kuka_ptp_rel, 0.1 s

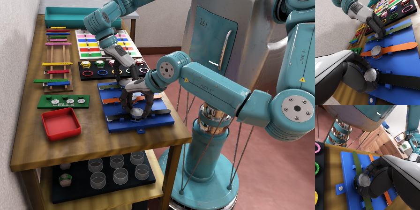R joints 59 39 -65 98 95 -78 -70, 397 -118 839, 0 0 -100, -50 86 0, 37, tips 15 20 124, 24 72 125, 6 72 125. L joints 53 37 -66 113 51 -60 7, 435 57 837, 0 0 -100, -50 86 -1, 37, tips 16 -20 124, 24 -72 125, 6 -73 125. Torso joints 287. Base. Camera 735 593 1297, -47 -67 -57, -86 51 11

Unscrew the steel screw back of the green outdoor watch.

R: GRIP(36.4)
R: SET_thumb({thumb_x 0.0, thumb_y -4.2, thumb_z 0.0})
R: SET_index({index_x 0.2, index_y 2.0, index_z 0.0})
R: SET_middle({middle_x 0.0, middle_y 3.0, middle_z 0.0})
L: SET_thumb({thumb_x 0.0, thumb_y 3.1, thumb_z 0.0})
L: SET_index({index_x 0.0, index_y -2.1, index_z 0.0})
L: SET_middle({middle_x 0.0, middle_y -2.0, middle_z -0.1})
